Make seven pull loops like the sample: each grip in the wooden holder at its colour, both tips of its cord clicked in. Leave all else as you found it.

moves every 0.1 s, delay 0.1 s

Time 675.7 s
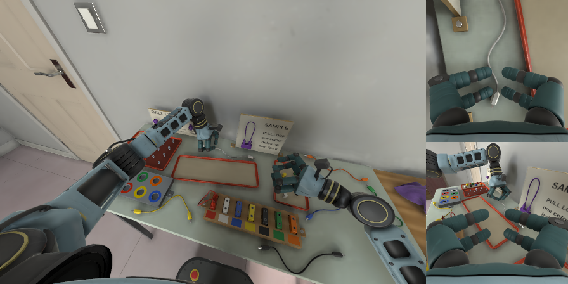C545 R546594315427518566567500574021t519482609i519519609m481518609r481482609e602605207 L499627363535593486464500407013t519514609i519485609m481485609r481515609e435583309

hold
hold
hold
Lt500495500i500505500m500504501r500496501
hold
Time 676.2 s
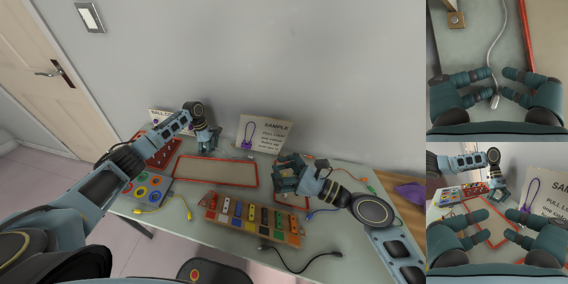C545 R546594315427518566567500574021t519482609i519519609m481518609r481482609e602605207 L499629363535593487464500407013t519514609i519485609m481486608r481514608e435584309

Lt500495500i500505500m500504501r500496501
Lt500495500i500505500m500505500r500495500
Lt500495500i500505500m500505500r500495500
Lt500496500i500505500m500505500
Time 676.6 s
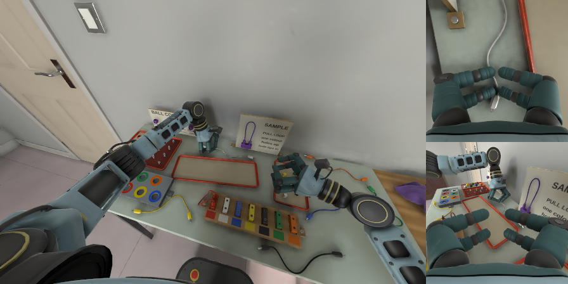C545 R546594315427518566567500574021t519482609i519519609m481518609r481482609e602605207 L499629363534593487464500407002t519508609i519491609m481490609r481510609e435584309

L499499499t500495500i500505500m500504501r500496501
L499494499t500495499i500506499m500505500r500495500
L500485500500499499500t500495499i500506499m500505500r500495500
L500472500501496498500i500507498m500506499r500494499
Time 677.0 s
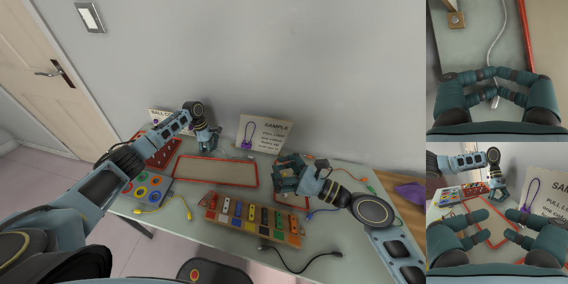C545 R546594315427518566567500574021t519482609i519519609m481518609r481482609e602605207 L499629363534593487464500407000t519505610i519493611m481493610r481507610e435584309

L503460499502492496500t500497497i500505495m500504496r500496496
L508451497503487494500t500492493i500512489m500511490r500489490
L518449494504484492500t500488488i500518482m500517483r500483483e489493502
L530451488504482491500t500485486i500522478m500521479r500480479
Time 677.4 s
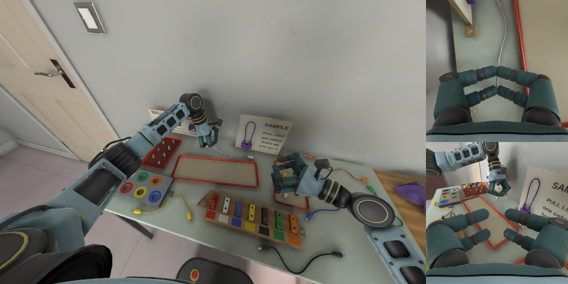C545 R546594315427518566567500574021t519482609i519519609m481518609r481482609e602605207 L500620363538592490469502405000t519505611i519493612m481494611r481507611e432582309

L542456483503481490500r500480480
L549460480502481489500
L552462479502481488500
L552463477502481487500
